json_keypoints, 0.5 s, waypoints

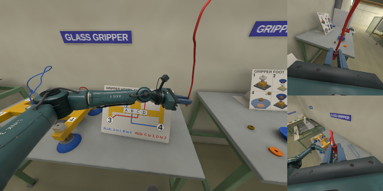R 439 -251 701, 51 79 -33, 84 -54 1, 15. L 498 -164 274, 19 -96 -20, -98 -19 -1, 15. Base. Camera 119 7 523, 85 7 -52, 8 -100 0
{"right": {"points": [377.0, -346.2, 740.4, 424.0, -241.7, 700.7, 453.2, -260.5, 701.0]}, "left": {"points": [474.9, -48.6, 297.5, 480.9, -167.4, 273.6, 514.9, -160.6, 273.9]}, "base": [0.0, 0.0, 0.000]}

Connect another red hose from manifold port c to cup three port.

{"right": {"points": [408.3, -247.5, 633.5, 489.9, -168.2, 594.2, 502.5, -183.7, 594.3]}, "left": {"points": [456.7, 92.6, 311.0, 481.3, -22.4, 284.8, 500.8, -16.4, 284.9]}, "base": [0.0, 0.2, 0.000]}
